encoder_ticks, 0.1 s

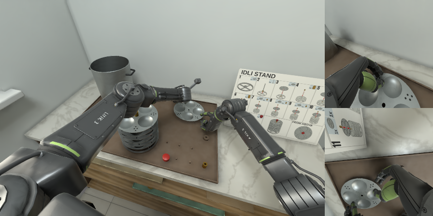R joints 57 6 -52 62 -129 74 -13, 635 33 912, 53 71 -46, -28 -36 -89, 19, tips 15 29 124, 23 64 125, 7 64 125, -10 40 66, -21 39 60. L joints 82 11 -115 44 53 -49 129, 746 171 898, 42 -27 -86, -54 -84 0, 12, tips 15 -34 124, 24 -60 125, 6 -60 125, -10 -40 66, -22 -39 59. Torso joints 467. Base. Camera 102 34 1441, 67 29 -68, 40 -92 0
2698,2117,1460,2750,579,2893,1899,19,15,29,124,23,64,125,7,64,125,-10,40,66,-21,39,60,2986,2176,735,2543,2650,1494,3511,12,15,-34,124,24,-60,125,6,-60,125,-10,-40,66,-22,-39,59,467,0,0,2048

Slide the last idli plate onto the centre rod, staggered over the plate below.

2698,2116,1460,2749,579,2893,1899,20,15,29,124,24,65,125,7,64,124,-10,40,66,-21,39,60,2975,2169,737,2527,2646,1502,3510,12,15,-33,124,24,-60,125,6,-60,125,-10,-40,65,-21,-39,59,467,0,0,2048
